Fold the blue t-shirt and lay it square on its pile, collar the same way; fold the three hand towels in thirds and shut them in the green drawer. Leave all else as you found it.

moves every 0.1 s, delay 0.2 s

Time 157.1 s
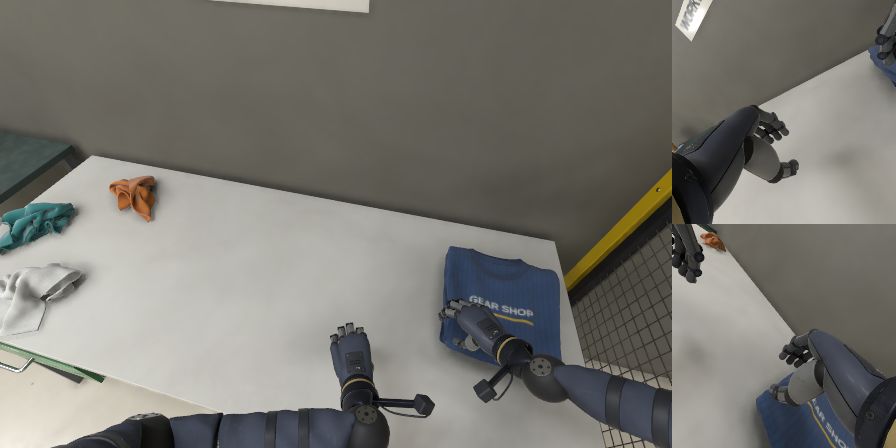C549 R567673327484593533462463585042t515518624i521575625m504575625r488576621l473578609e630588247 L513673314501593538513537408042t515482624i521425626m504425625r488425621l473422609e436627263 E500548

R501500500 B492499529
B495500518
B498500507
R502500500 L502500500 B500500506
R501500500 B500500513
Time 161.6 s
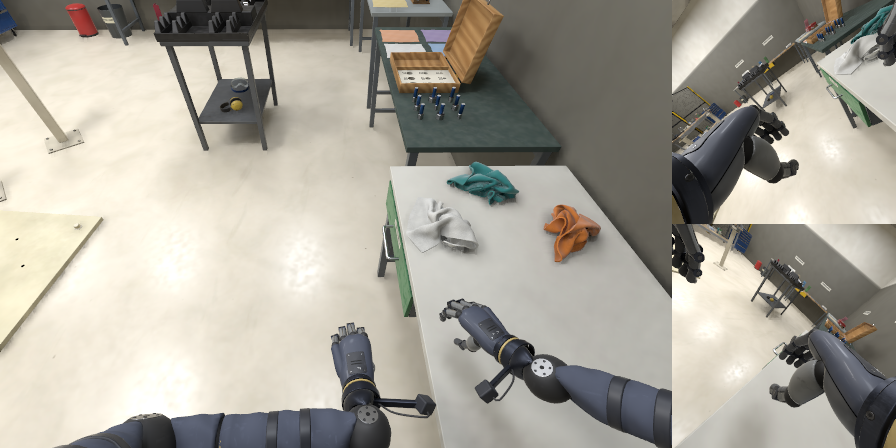C548 R568673327483593533462463585042t515518624i521575625m504575625r488576621l473578609e630588247 L513673314501592538513538408042t515482624i521425626m504425625r488425621l473422609e436627263 E500548

B570502502
B568501499
B566501498
B563501499
B559501499
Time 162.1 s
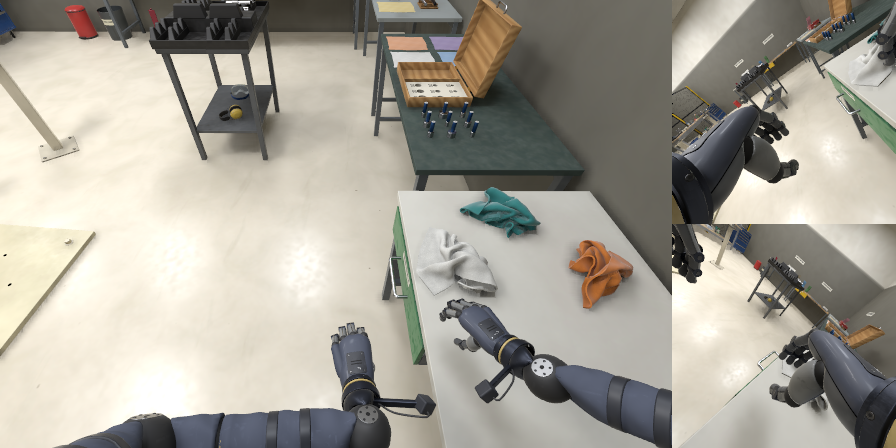C549 R568673327483593533462463585042t515518624i521575625m504575625r488576621l473578609e630588246 L513673314501593538513537408042t515482624i521425626m504425625r488425621l473422609e436627262 E500548

B553501498
B547501498
B541501498
B535501498
B527501498
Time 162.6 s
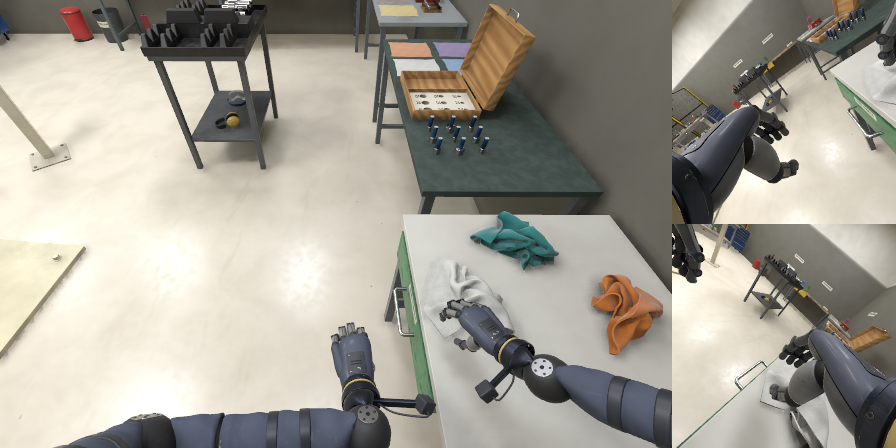C549 R568674326483593533462464585042t515518624i521575625m504575625r488576621l473578609e630588246 L513674313501593538513537408042t515482624i521425626m504425625r488425621l473422609e436627262 E500548

B519501498
B511501498
hold
hold
hold
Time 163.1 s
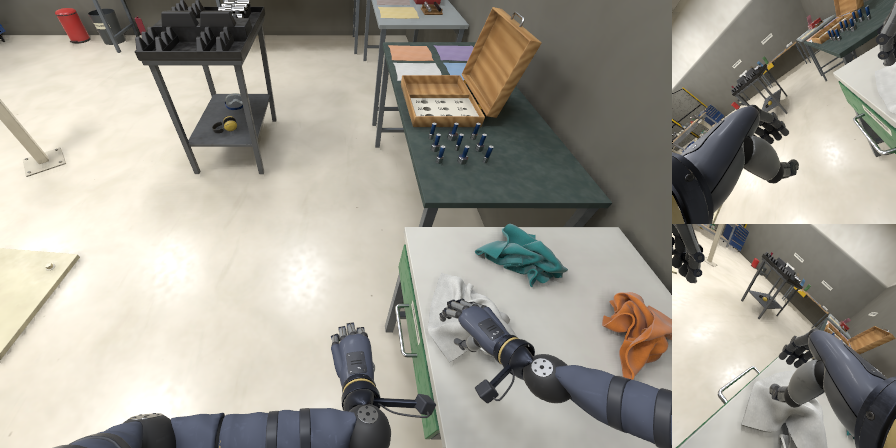C549 R568674326483593533462464585042t515518624i521575625m504575625r488576621l473578609e630588246 L513674313501593538513537408042t515482624i521425626m504425625r488425621l473422609e436627262 E500548

hold
hold
hold
hold
hold
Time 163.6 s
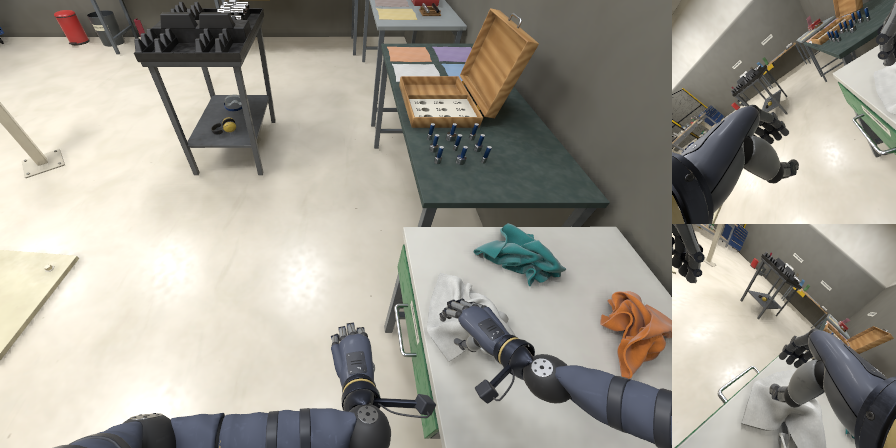C549 R568673327483593533462463585042t515518624i521575625m504575625r488576621l473578609e630588247 L513673314501593538513538408042t515482624i521425626m504425625r488425621l473422609e436627263 E500548

B500500500
R498498501500500501500
R494491506500498503500
R488480511501496506500
R482469515501494508500e503492507
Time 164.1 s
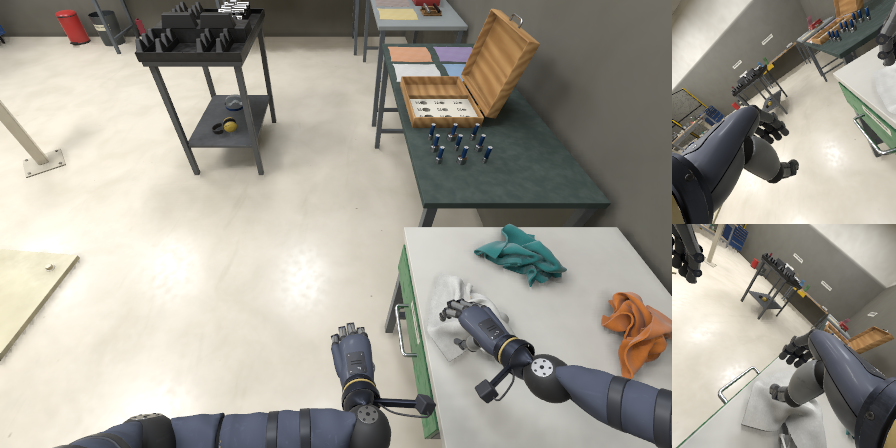C548 R567673327483593533462463585042t515518624i521575625m504575625r488576621l473578609e630588247 L513673314501592538513538408042t515482624i521425626m504425625r488425621l473422609e436627263 E500548

R476458517501491511500e504488511
R473448517500488512500
R472442514498487511500
R474438510496486508500e505482511
R478436505494486505500e505480511
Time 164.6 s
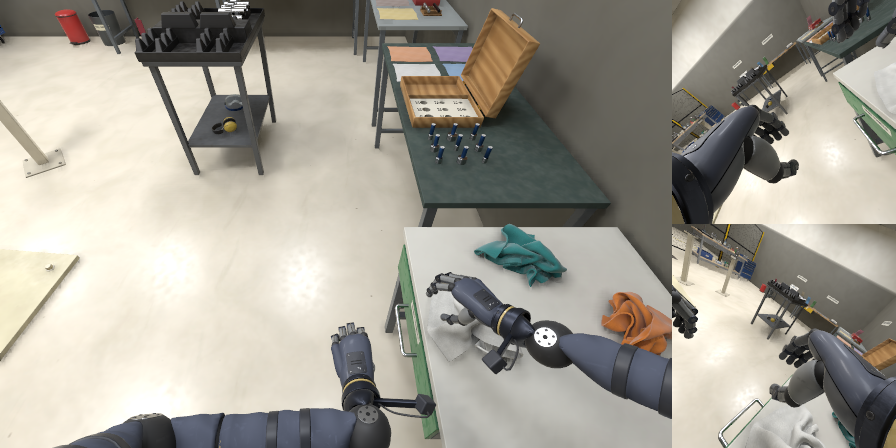C549 R556654334463588530457455579042t515518624i521575625m504575625r488576621l473578609e631583251 L513673314501592538513538408042t515482624i521425626m504425625r488425621l473422609e436627263 E500548

R484438500493488500500e505479509
R491441496492491496500e505478507
R500445495491495491500e505479505
R509449496492501488500
R515453497494507486500
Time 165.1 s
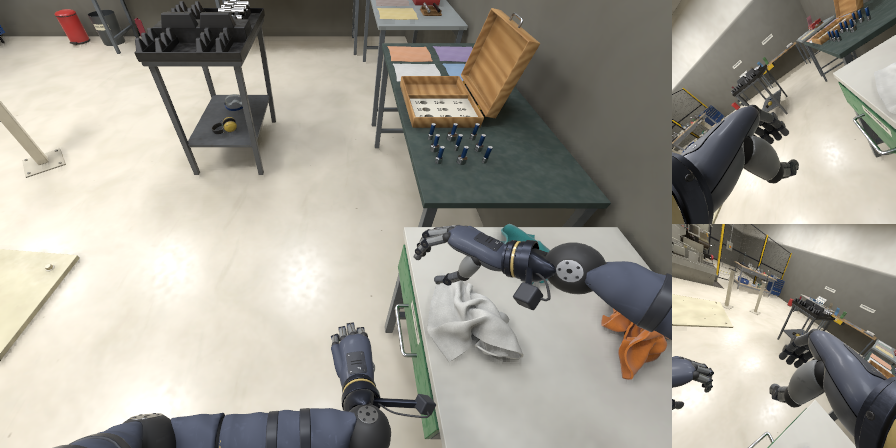C549 R546620336455588510442462572042t515518624i521575625m504575625r488576621l473578609e634572256 L513673314501593538513538408042t515482624i521425626m504425625r488425621l473422609e436627263 E500548

R520456499496512486500
R524458500498515487500
R525461500500518488500
R524465501502519490500
R521469501504517493500
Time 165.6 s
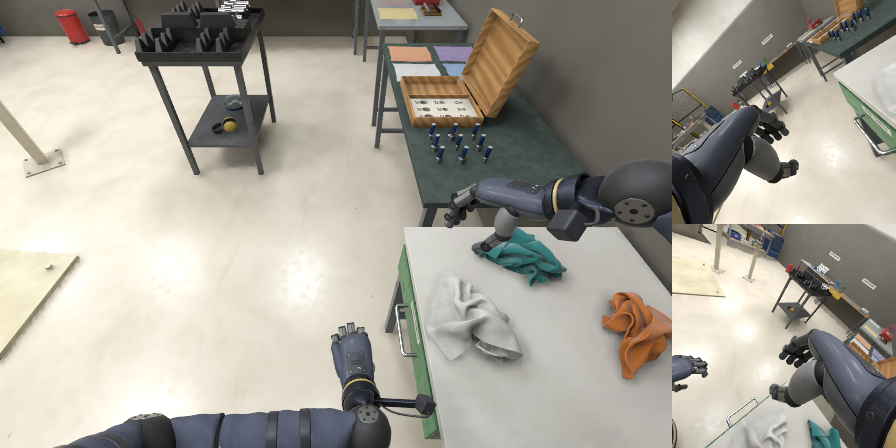C549 R556595334479598506447484583042t515518624i521575625m504575625r488576621l473578609e636561256 L513673314501593538513538408042t515482624i521425626m504425625r488425621l473422609e436627263 E500548

R517474501504514495500
R513481500503511497500
R507489500502506498500
R502496500501502499500
R500499500
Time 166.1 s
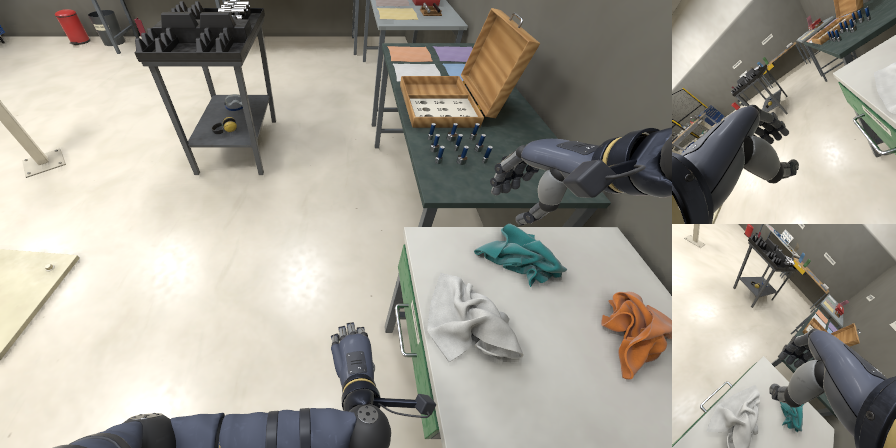C548 R567579335494599516472483595042t515518624i521575625m504575625r488576621l473578609e637556254 L513673314501593538513538408042t515482624i521425626m504425625r488425621l473422609e436627263 E500548

hold
hold
L501496503501503500500t500501500i500499500m500499500r500499500l500499500
L502492506502507500500
L502488510503510500500
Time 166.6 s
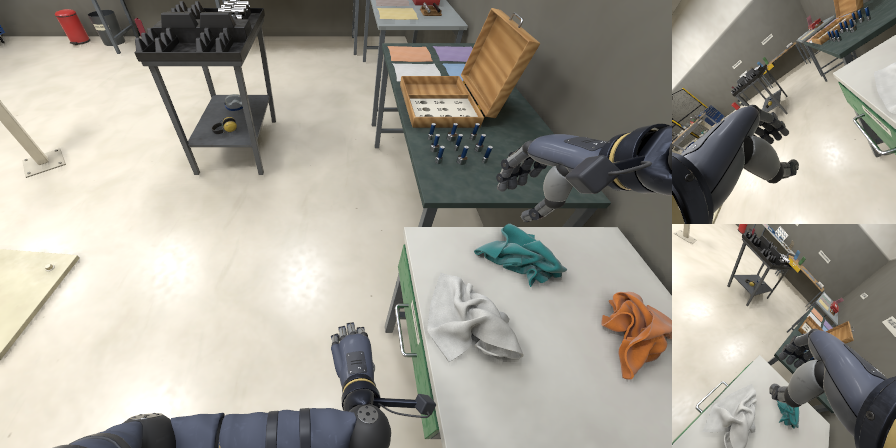C549 R568578335495598517474483595042t515518624i521575625m504575625r488576621l473578609e637556254 L513673314501592538513538408042t515482624i521425626m504425625r488425621l473422609e436627263 E500548

L503485513504512500500
L504484513505513500500
L503485513505513500500
L503485513504514500500e483487517
L504485512504514500500e484485518
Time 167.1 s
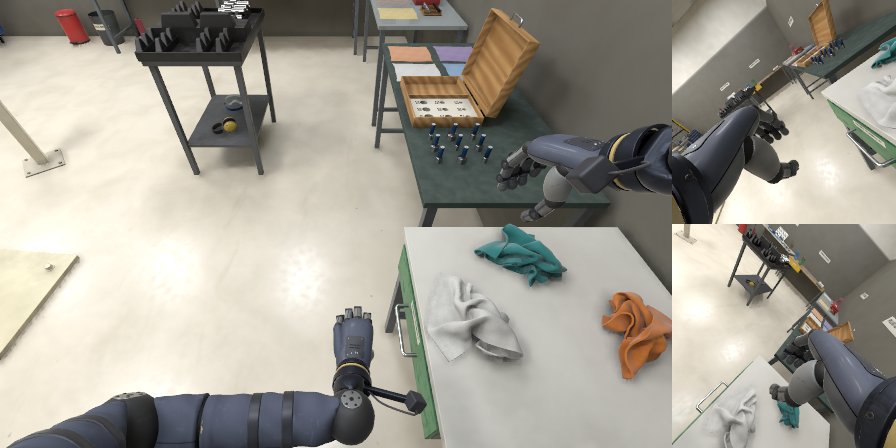C549 R568578335495598517474483595042t515518624i521575625m504575625r488576621l473578609e637556254 L515666320509590544493544411043t515482624i521424626m504424625r488424621l473421609e430624268 E500548

L503486512504513499500e485486516
L503486512504513499500e485486515
L503486513505513500500
L503486512505514500500
L503487511504514500500
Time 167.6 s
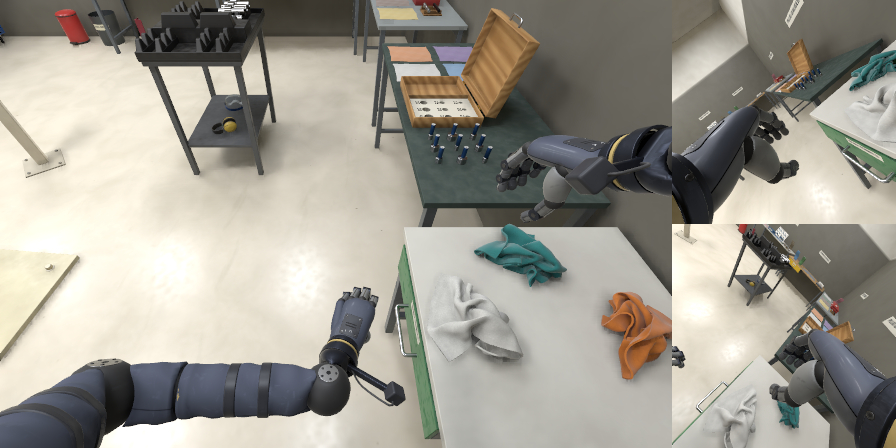C549 R568578335495598517474483595042t515518624i521575625m504575625r488576621l473578609e637556254 L518658327521586547471551419043t515482624i521424626m504424625r488424621l473421609e421616277 E500548

L504487511504513500500
L503488512504513499500
L503489511503513498500
L502489511503513497500e489485510
L503488511503514496500e490486509
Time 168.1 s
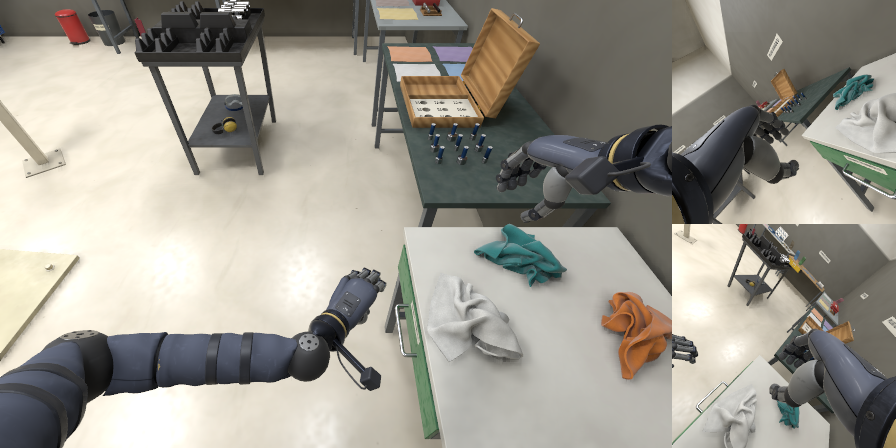C549 R568578335495598517474483595042t515518624i521575625m504575625r488576621l473578609e637556254 L520651334533582547452557433043t515482624i521424626m504424625r488424621l473421609e414608284 E500548

L503489512502514495500e491489506
L503489511502513495500
L503489510502513496500
L503489510502513496500
L503489511502513496500
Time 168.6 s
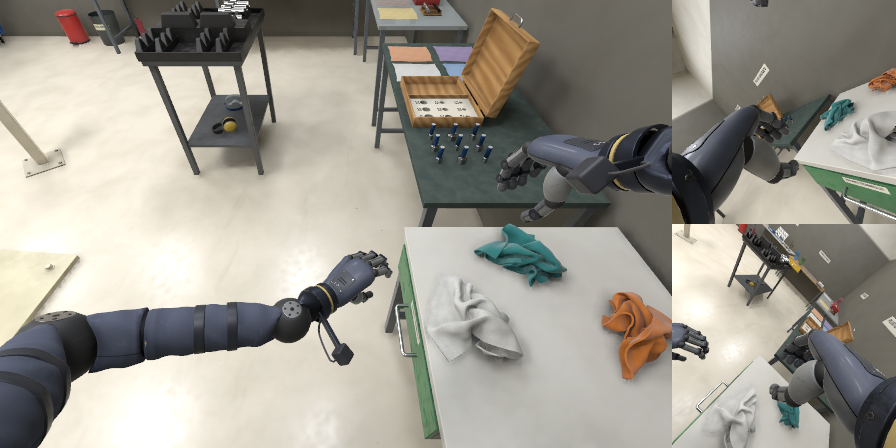C549 R568578335495598517474483595042t515518624i521575625m504575625r488576621l473578609e637556254 L522644339551577540442564450043t515482624i521424626m504424625r488424621l473421609e409602288 E500548

L503491510502514496500
L503491509503514496500
L502492509502513497500
L503492509502513496500
L504491510502513496500
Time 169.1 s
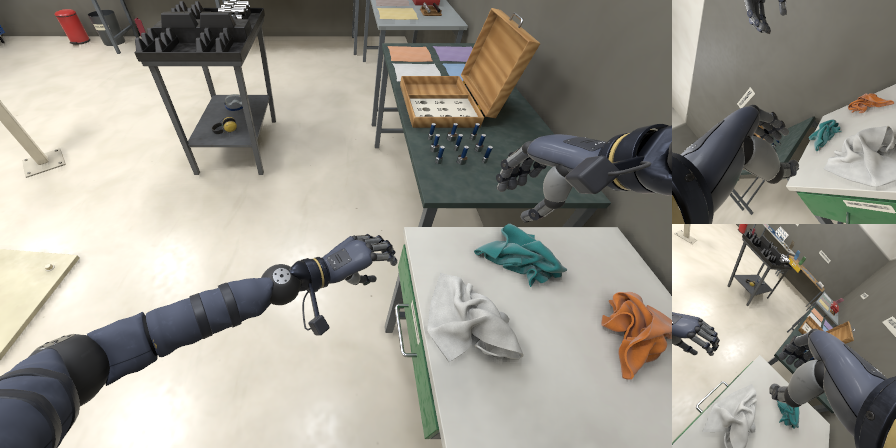C549 R568578335495598517474483595042t515518624i521575625m504575625r488576621l473578609e637556254 L525639345564571528436570469043t515482624i521424626m504424625r488424621l473421609e412608283 E500548

L504492509502513496500e521505504
L503491509503513496500
L502495506502510497500
L502495505501507498500
hold
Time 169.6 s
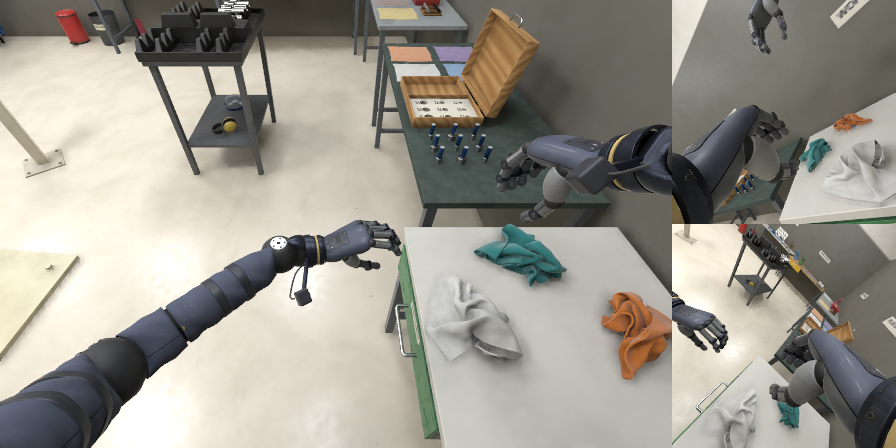C549 R568578335495598517474483595042t515518624i521575625m504575625r488576621l473578609e637556254 L527634349574565514436576488043t515482624i521424626m504424625r488424621l473421609e422613283 E500548

hold
L499500500500500500500
hold
L500500500
hold
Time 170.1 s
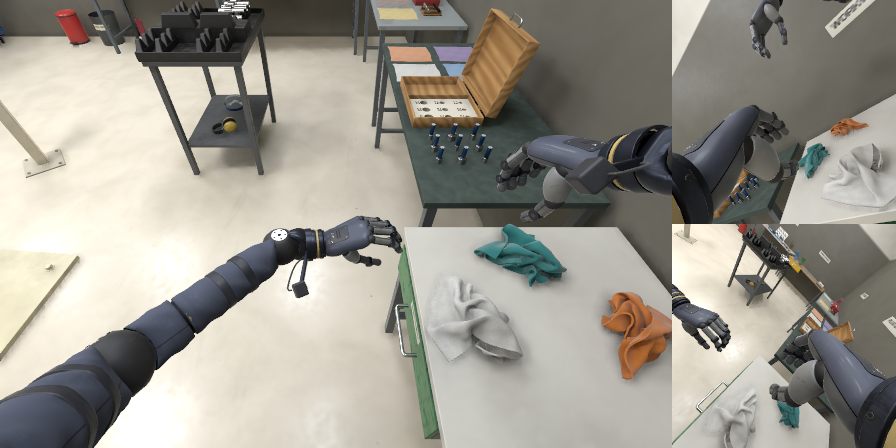C549 R568578335495598517474483595042t515518624i521575625m504575625r488576621l473578609e637556254 L527634350576564511436576491043t515482624i521424626m504424625r488424621l473421609e425612286 E500548

R500502500 L501502499
R500505500e500503500 L500505499e500506500
R500509500e500508500 L500509500e500510500
R500512500e500513500 L500512500e500513501
R499516500e500516500 L500515501e500516501
R499519500e500519500 L499519500e500520500
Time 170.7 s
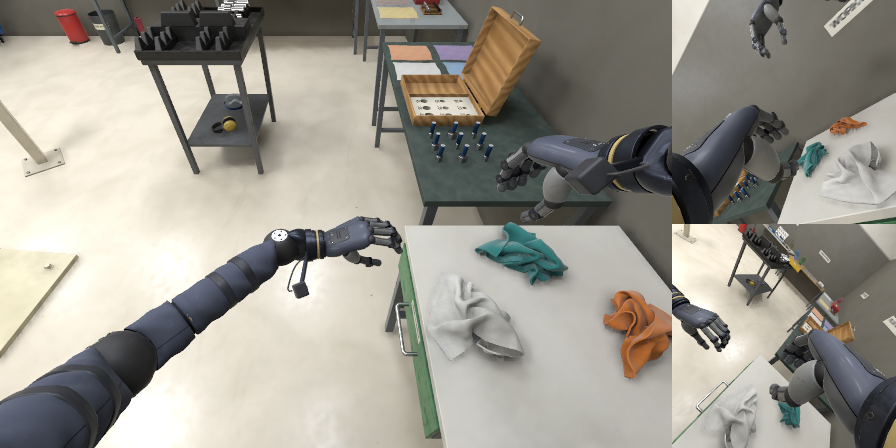C548 R568579335495598517474483595042t515518624i521575625m504575625r488576621l473578609e637554254 L527634350576564511436576491043t515482624i521424626m504424625r488424621l473421609e425611286 E500548

R500522500e500521500 L500522500e501521500
R500525500e500521499 L500525500e502522499
R500524500e500521499 L500524500e502522499
R500522500e500521499 L500522499e501521500
R500520499e500520500 L500520500e500520500
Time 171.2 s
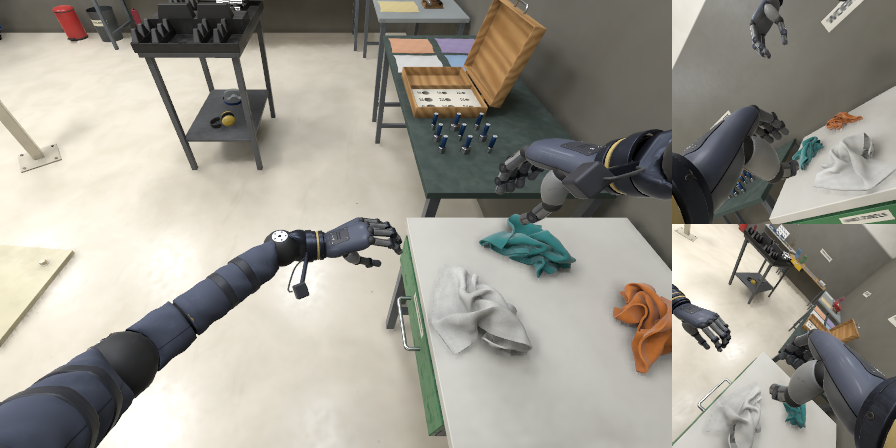C549 R568580335495598517474483595042t515518624i521575625m504575625r488576621l473578609e637555254 L527635350576564511436577491043t515482624i521424626m504424625r488424621l473421609e426612285 E500548

R500520499e500520500 L499520500e500520500
R500519500e500519501 L499519500e499519501
R500519500e500519501 L500520500e500520501
R500520500e500521500 L500521500e500521500
R500522500e500522500 L500521500e501521500
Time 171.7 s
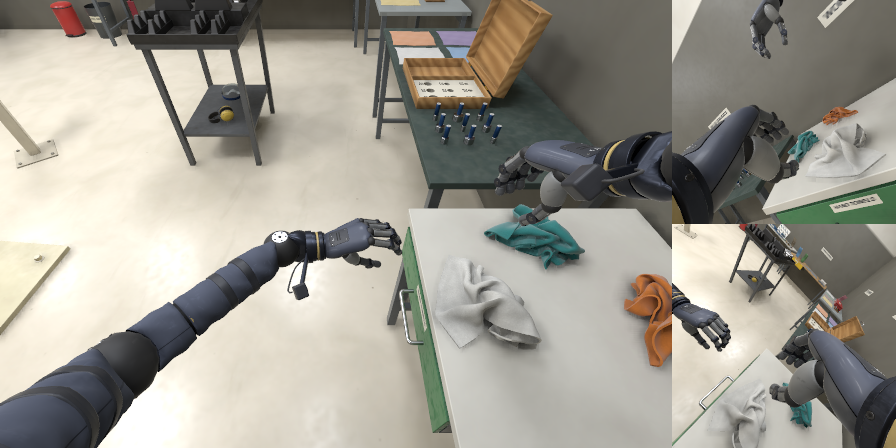C549 R568580335495598517474483595042t515518624i521575625m504575625r488576621l473578609e637554253 L527635350576564511436576491043t515482624i521424626m504424625r488424621l473421609e426611285 E500548

R500521500e500520500 L500520500e500520500
R499519500e500520501 L500519500e500520500
R500518500e500520501 L499519500e499520500
R500520500e500520500 L499521500e500520500
R500521499e500520500 L500521499e500520500
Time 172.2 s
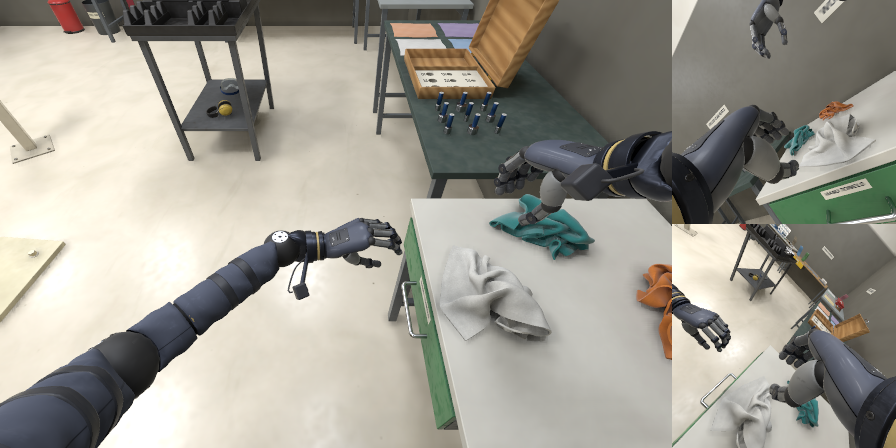C549 R568580335495598517474483595042t515518624i521575625m504575625r488576621l473578609e637554254 L527635350576564511436576491043t515482624i521424626m504424625r488424621l473421609e426611285 E500548

R500520499e500520500 L501519499e500520500
R500519500e500520501 L500518500e500520500
R500518500e500519501 L500518500e500519501
R499518500e500519501 L500519500e500519501
R500520500e500520500 L499521500e500520500
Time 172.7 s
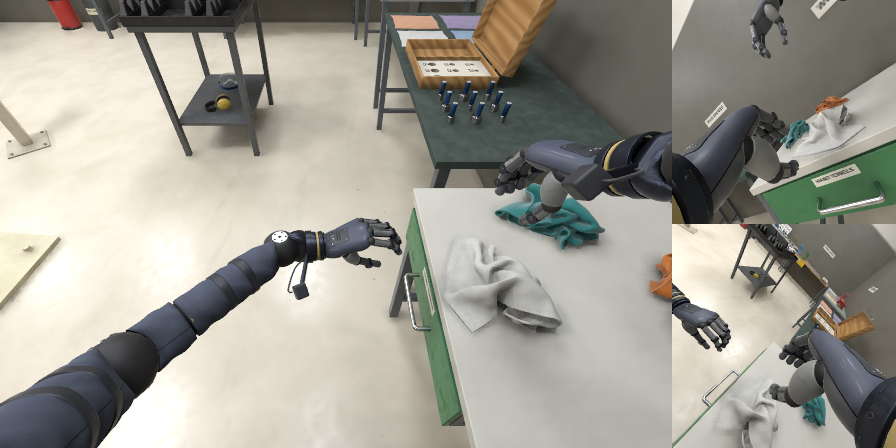C549 R568580335495598517474483595042t515518624i521575625m504575625r488576621l473578609e637554254 L527635350576564511436576491043t515482624i521424626m504424625r488424621l473421609e426611285 E500548

R500520500e500520500 L499520500e500520500
R500521500e500520500 L500520500e501520500
R500519500e500519500 L500519500e500519500
R500519500e500519500 L500519500e500519500
R500518500e500519500 L500518500e500519501
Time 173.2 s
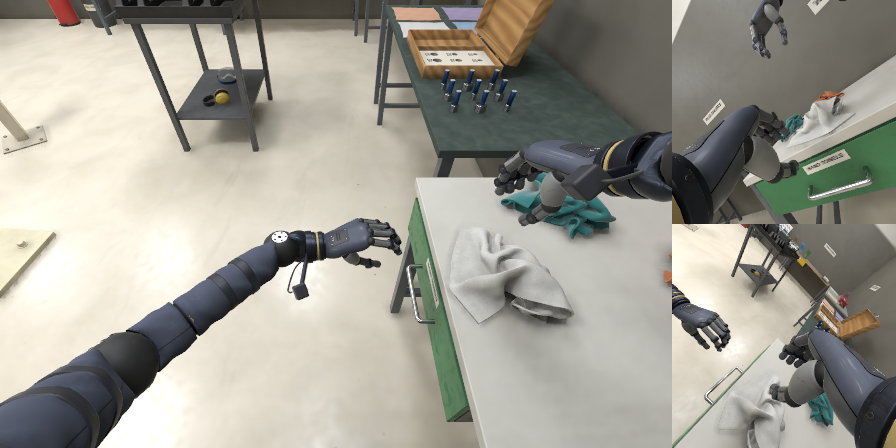C549 R568580335495598517474483595042t515518624i521575625m504575625r488576621l473578609e637554254 L527635350576564511436576491043t515482624i521424626m504424625r488424621l473421609e426611285 E500548

R500520499e500520500 L500519500e500520500
R500519499e500520500 L500519500e500520500
R500519500e500520501 L500520500e500520500
R500520500e500520501 L500520500e500520500
R499520500e500520500 L500520500e500520500
